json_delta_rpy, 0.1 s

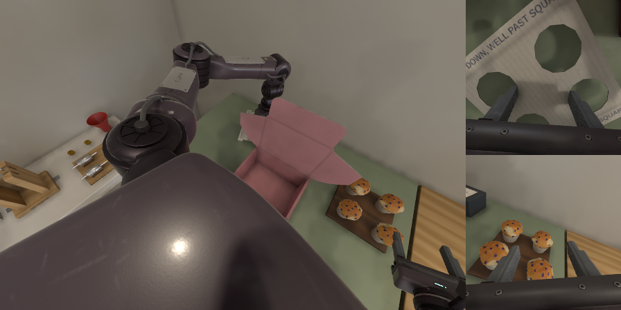R 479 -203 201, 89 30 -33, 42 -81 40, 70. L 528 394 74, 0 0 -100, -100 2 0, 75. Base. Head 54 58. Camera 96 56 646, 31 43 -85, 81 -59 0

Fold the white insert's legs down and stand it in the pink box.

{"left": {"position": {"x": -9.7, "y": 17.3, "z": 8.9}, "rotation": {"roll": -0.2, "pitch": 0.1, "yaw": 6.9}, "grip": 0.60}}
